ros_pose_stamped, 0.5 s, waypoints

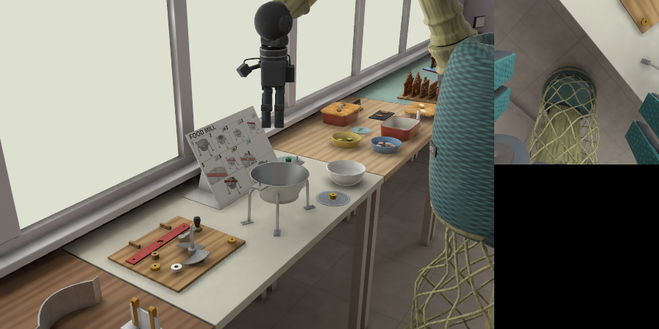R 621 109 510, 0 0 -100, 0 -100 0, 112. Base. Camera 590 1313 916, 7 -91 -40, -100 -7 -2
pose: {position: {x: 0.6206, y: 0.1093, z: 0.5102}, orientation: {x: -1.000, y: 0.000, z: 0.001, w: 0.000}}
gripper: {position: 0.1119}
base: {forward: 0.0000, left: 0.0000, turn_left: 0.000}

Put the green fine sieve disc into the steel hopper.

pose: {position: {x: 0.6153, y: 0.0155, z: 0.4746}, orientation: {x: -1.000, y: 0.014, z: -0.001, w: 0.001}}
gripper: {position: 0.1013}
base: {forward: -0.0003, left: 0.0000, turn_left: 0.000}
